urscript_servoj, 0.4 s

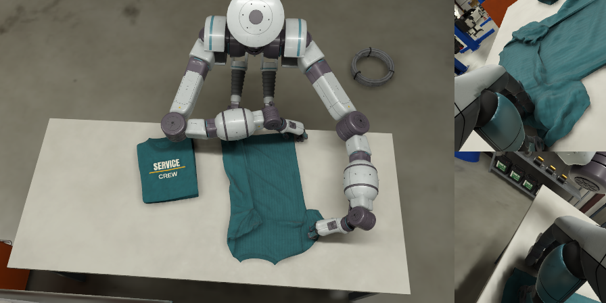R joints 118 20 -88 123 74 -55 15, 471 218 822, 0 3 -100, -1 100 3, 37, tips 21 29 153, 30 87 154, 6 87 154. L joints 112 36 -59 45 102 -84 -71, 947 351 822, 1 -3 -100, -25 97 -3, 46, tips 21 -25 153, 30 -91 155, 6 -91 155. Torso joints 277. Base. Camera 1399 15 2638, -41 -6 -91, -8 100 -3
servoj([2.0643, 0.3524, -1.5434, 2.1522, 1.2831, -0.9631, 0.2669]) # right
rq_move(175) # right
set_thumb([0.021, 0.029, 0.153]) # right
set_index([0.030, 0.087, 0.154]) # right
set_middle([0.006, 0.087, 0.154]) # right
servoj([1.9520, 0.6332, -1.0254, 0.7782, 1.7878, -1.4706, -1.2476]) # left
rq_move(157) # left
set_thumb([0.021, -0.025, 0.153]) # left
set_index([0.030, -0.091, 0.155]) # left
set_middle([0.006, -0.091, 0.155]) # left
set_torso([0.277])
set_base([0.000, 0.000, 0.0000])

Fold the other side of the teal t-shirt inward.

servoj([2.0576, 0.3521, -1.5476, 2.1483, 1.2767, -0.9604, 0.2634]) # right
set_thumb([0.022, 0.029, 0.153]) # right
servoj([1.9483, 0.6294, -1.0248, 0.7702, 1.7861, -1.4687, -1.2542]) # left
rq_move(156) # left
set_thumb([0.022, -0.025, 0.153]) # left
set_base([0.000, 0.000, 0.0001])
